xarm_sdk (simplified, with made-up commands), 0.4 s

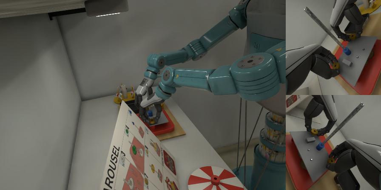R 595 -134 880, -1 -1 -100, 86 52 -1, 17, tips 17 31 124, 24 63 125, 7 64 125. L 580 -10 881, -1 0 -100, -95 30 1, 18, tips 14 -31 124, 24 -64 125, 7 -63 125. Base. Camera 624 678 1338, -3 -90 -44, -99 9 -13
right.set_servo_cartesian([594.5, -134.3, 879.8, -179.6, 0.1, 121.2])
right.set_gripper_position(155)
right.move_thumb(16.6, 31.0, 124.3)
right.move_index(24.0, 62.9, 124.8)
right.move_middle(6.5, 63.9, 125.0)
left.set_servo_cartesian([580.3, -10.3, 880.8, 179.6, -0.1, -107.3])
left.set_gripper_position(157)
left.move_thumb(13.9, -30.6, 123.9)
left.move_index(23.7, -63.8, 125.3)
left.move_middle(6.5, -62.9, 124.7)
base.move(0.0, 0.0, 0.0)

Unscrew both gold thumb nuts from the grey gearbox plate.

right.set_servo_cartesian([595.9, -134.1, 880.2, -179.5, -0.2, 162.5])
right.set_gripper_position(22)
right.move_thumb(15.8, 42.0, 121.3)
right.move_index(23.1, 59.6, 123.9)
right.move_middle(6.5, 59.1, 123.3)
left.set_servo_cartesian([581.2, -11.0, 881.0, 179.6, 0.0, -65.8])
left.set_gripper_position(29)
left.move_thumb(16.0, -39.3, 121.4)
left.move_index(23.0, -59.4, 123.5)
left.move_middle(6.3, -59.3, 123.4)
base.move(0.0, 0.1, 0.0)
